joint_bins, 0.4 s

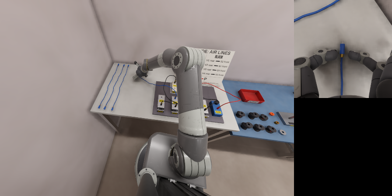R joints -13 50 22 86 -2 16 46, 707 423 834, 35 47 -81, 86 -51 8, 23, tips 0 -24 158, 30 123 159, 0 22 160, -30 123 159. Torso joints 690. Base. Head 13 57. Camera 8 172 1546, 53 12 -84, 22 -98 0

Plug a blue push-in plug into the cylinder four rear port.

126 130 126 127 129 126 130 38 128 128 128 128 128 128 128 128 128 128 128 128 128 128 128 128 128 128
